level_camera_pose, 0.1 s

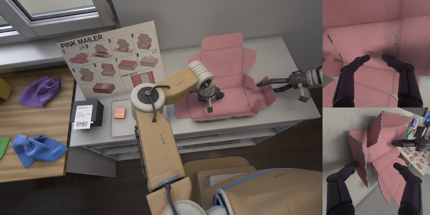R 396 711 384, -74 66 14, -67 -74 -6, 88, tips 0 -54 146, 0 50 147. L 180 774 369, 32 93 17, -94 33 -1, 27, tips 0 21 145, 0 -23 146. Base. Camera 1559, -8 91 40, 100 8 0
R599678346426566514433426494088t500500500i500500500 L545693342532593517406533499027t500500500i500500500 B500500500

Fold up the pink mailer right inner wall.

R593672346426566513433426494095t500496500i500506500 L545697341534593516406535499047t500520505
